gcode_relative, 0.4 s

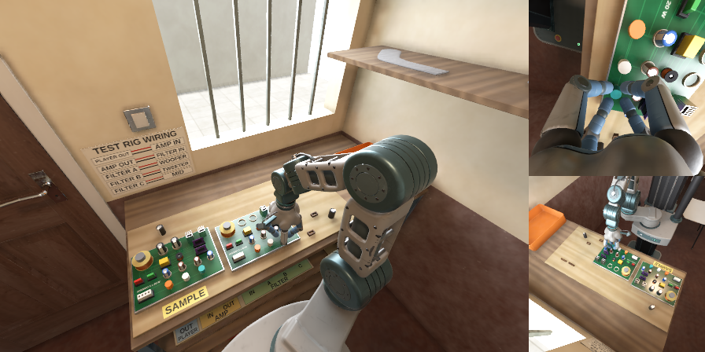R 375 -134 65, 1 -1 -100, 87 -49 1, 24, tips 0 -22 156, 21 0 157, 0 21 157, -22 0 158. Base. Camera 15 124 713, 67 -35 -65, -46 -89 0

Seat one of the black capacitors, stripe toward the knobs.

G91 G1 X0.1 Y-0.2 Z15.2 A0.0 B0.0 C0.0 S27.0
M100 (thumb) 0.0 -1.3 0.0
